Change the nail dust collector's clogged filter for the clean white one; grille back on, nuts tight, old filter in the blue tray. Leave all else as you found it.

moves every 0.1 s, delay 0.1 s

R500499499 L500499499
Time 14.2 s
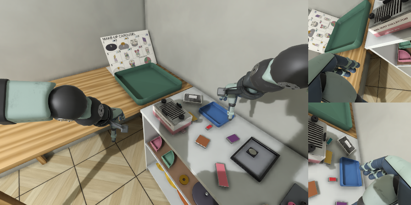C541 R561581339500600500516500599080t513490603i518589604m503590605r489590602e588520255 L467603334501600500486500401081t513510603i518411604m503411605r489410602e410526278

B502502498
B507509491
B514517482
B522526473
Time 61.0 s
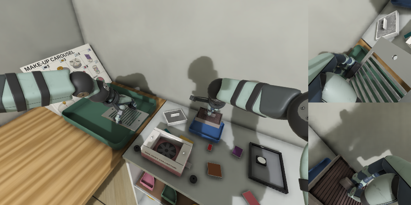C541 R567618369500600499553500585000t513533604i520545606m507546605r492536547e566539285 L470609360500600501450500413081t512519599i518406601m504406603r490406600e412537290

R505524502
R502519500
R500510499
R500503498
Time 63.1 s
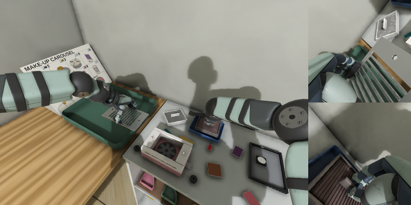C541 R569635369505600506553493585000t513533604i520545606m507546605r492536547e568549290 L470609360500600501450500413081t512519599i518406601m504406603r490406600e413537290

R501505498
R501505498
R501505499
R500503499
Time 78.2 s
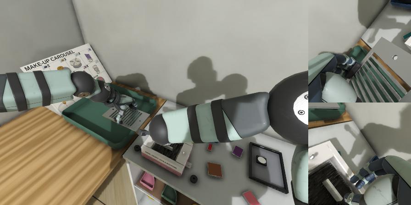C541 R518618332500600501539499592016t512524605i520553606m505553605r492534552e549528278 L472609359500600501450500413081t513519599i518405601m503406604r490406600e414536290

R545499464500495500500t500489500i500511500m500511500 L541503476501500500500
R548500462500495500500 L548504472
R547500464500495500500r500500501 L551504470
R541500467499495500500e548499478 L552504470e538495509
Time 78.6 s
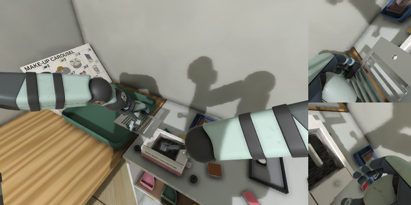C541 R535617319500600501532499595038t512514605i520565606m505565605r492534555e566522271 L487611350500600501450501413081t513519599i517405601m503406604r489406600e423533293

R533500473499496500500e541503481 L550505471500500499500t497481505i500514504r501503501e540497508
R523500481e533508488 L546507473e540498507
R513500489500499500500e525511497 L537511478501501499500
R505500495e515509501 L526519484
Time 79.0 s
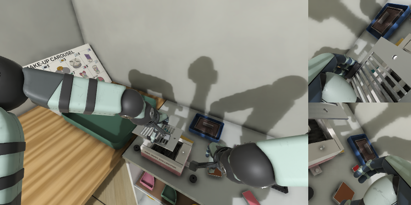C541 R548617308500600501527500596041t512512605i520566606m505566605r492534555e582522263 L507613339501600501450501413081t513519599i517405601m503406604r490406600e438530296

Re505504502 L514522490
L505520496
L500514498
hold
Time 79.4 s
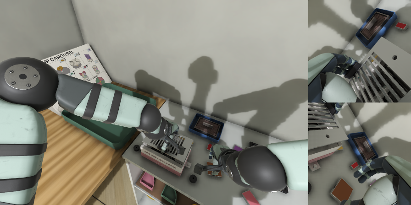C541 R550617307499600500527500596041t512512605i520566606m505566605r492534555e586524263 L515621334501600502450502414081t512519599i518405601m503406604r490406600e447534299

hold
hold
hold
hold
R498500499e503505504 L498499500
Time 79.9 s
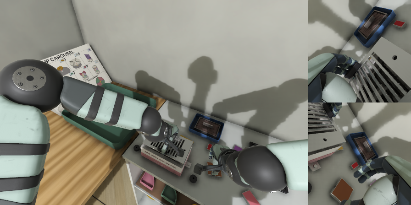C541 R550617307499600500527500596041t512512605i520566606m505566605r492534555e586524263 L515623334501600502450502414081t512519599i518405601m503406604r490406600e448535300

Re503506505
hold
L499499499
R499499498
hold
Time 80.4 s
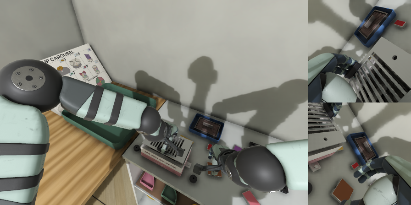C541 R549617307499600500527500596041t512512605i520566606m505566605r492534555e587525264 L515623335501600502450502414081t512519599i518405601m503406604r490406600e448535299

L499501499500500501500
L499504499
L500505498500499501500t499481505r500504501
L500505499
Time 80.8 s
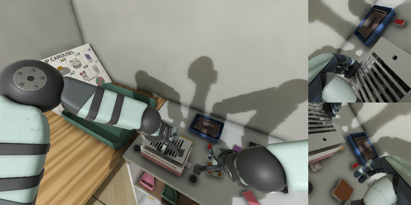C541 R549617307500600500527500596041t512512605i520566606m505566605r492534555e586525264 L515624335500600502450502414081t512519599i518405601m503406604r490406600e448535300

L500505499
L499506499
L499506499
L499506500
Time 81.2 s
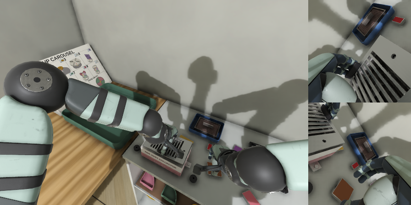C540 R549617307500600500527500596041t512512605i520566606m505566605r492534555e587525264 L515626335500600502450502413081t512519599i517405601m504406604r490406600e449536301

L500502500
L500501499
Lt500482505r500503501
hold
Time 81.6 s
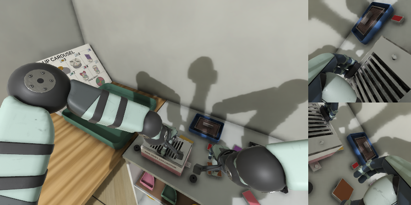C540 R549617307500600500527500596041t512512605i520566606m505566605r492534555e587525264 L515627335500600502450502413081t512519599i518405601m503406604r490406600e450537301

Lt499491503i500507502m500503500r500502501
Lt499500500i500500501m500500501r500501500
L500500499t500501500i500499500m500499500r500499500
Lt500501500r500499499
L500495499t500500499i500501500m500499499r500499499
L500487499499500500500t498500499i500500499m500499498r500499499
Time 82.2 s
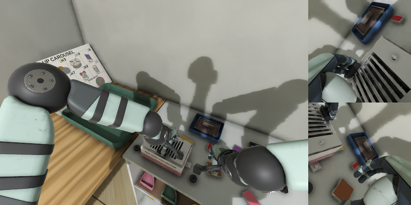C541 R549617307499600500527500596041t512512605i520566606m505566605r492534555e587525264 L515627335500600502450502413081t512521598i518403600m503404603r490404599e450537301

L496480500499501500500t502504496i500496496m500495496r500495497
L490479501499502500500t499506496i500493495m500492494r500492495
R499499499 L480484502499503500500t501503497i500494496
L469492504499504500500t500500499r500496497
